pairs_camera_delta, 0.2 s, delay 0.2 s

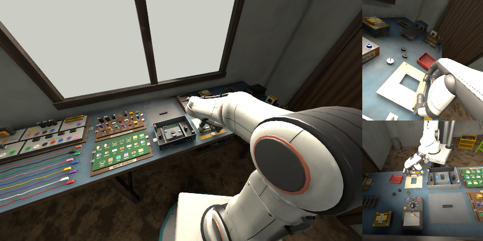R 175 53 780, -4 63 78, 93 -25 25, 26, tips 24 34 155, 24 98 156, 9 64 89, -15 61 80, -31 60 73. Base. Head 4 45. Camera 606, 0 -70 -71

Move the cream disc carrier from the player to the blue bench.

position x=+0 y=+5 z=+4 rotation rx=+0.8 ry=-1.1 rz=+0.5 grip=-15 thumb thumb_x=+2 thumb_y=+18 thumb_z=-6 index index_x=+3 index_y=-18 index_z=-7 middle middle_x=+0 middle_y=+0 middle_z=+0 ring ring_x=+0 ring_y=+0 ring_z=-1 little little_x=+1 little_y=+0 little_z=+0 | base forward=+0 left=+0 turn_left=+0.0 | head pan=+0.1 tilt=+0.0
